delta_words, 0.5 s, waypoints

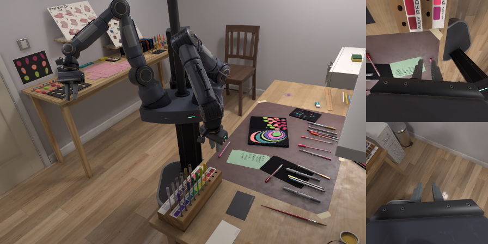R -568 474 1095, -2 80 -60, -100 0 4, 24. L 76 695 921, 8 96 25, -74 -12 67, 20. Base. Camera 820, -5 51 86, 100 10 0

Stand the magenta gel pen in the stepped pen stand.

R right 0 L right 18 down 75 away 78 tipaway 22 ccw 9 tipright 24 B500500500
